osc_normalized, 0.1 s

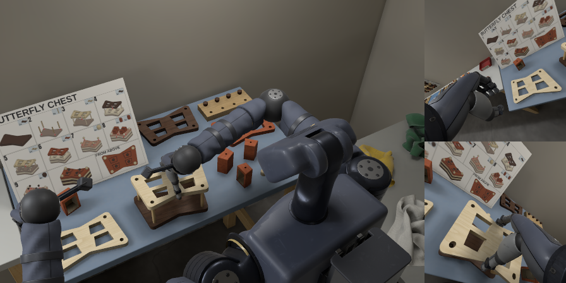R 477 84 110, 0 0 -100, 98 -22 0, 92, tips 14 -8 124, 24 98 125, 7 99 125, -10 43 56, -22 42 51. L 421 451 252, 0 0 -100, -100 -10 0, 31, tips 15 -24 124, 21 -70 125, 4 -70 125, -12 -71 122, -27 -72 109. Base. Camera -297 500 1147, 57 -42 -71, -58 -81 1

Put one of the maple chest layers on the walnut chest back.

[0.002, 0.000, -0.018, 0.000, 0.000, 0.000, -0.61, 0.000, 0.000, 0.000, 0.000, 0.000, 0.000, 0.000, 0.000, 0.000, 0.000, 0.000, 0.000, 0.000, 0.000, 0.000, 0.000, 0.000, 0.000, 0.000, 0.000, 0.000, 0.35, 0.000, 0.000, 0.000, 0.000, 0.000, 0.000, 0.000, 0.000, 0.000, 0.000, 0.000, 0.000, 0.000, 0.000, 0.000, 0.000, 0.000, 0.000]
